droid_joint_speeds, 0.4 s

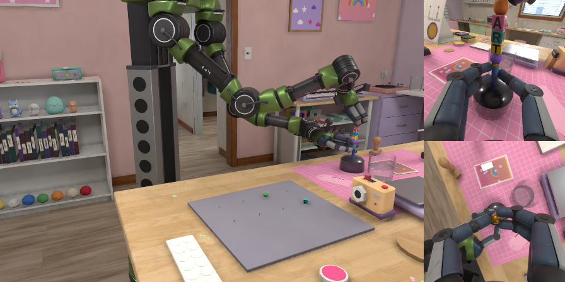R joints -5 43 74 47 -102 77, 751 -70 177, 41 17 -90, 40 -92 1, 8, tips 0 -13 130, 12 11 131, -12 13 131. L joints -15 21 65 86 -50 5, 741 -72 81, 90 -42 -14, -43 -90 0, 7, tips 0 13 145, 12 -11 146, -12 -10 146. Torso joints 551. Base. Camera 635 -1369 467, -31 91 -28, 95 32 -2

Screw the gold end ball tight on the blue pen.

[-0.32, -0.17, 0.31, -1.13, 0.80, 1.57, 1.00, 0.000, 0.011, -0.004, 0.000, 0.004, -0.004, 0.000, -0.011, -0.004, 0.00, 0.00, -0.01, 0.00, 0.00, 0.00, 1.00, 0.000, 0.000, 0.000, 0.000, 0.000, 0.000, 0.000, 0.000, 0.000, 0.000, 0.000, 0.000, 0.000]
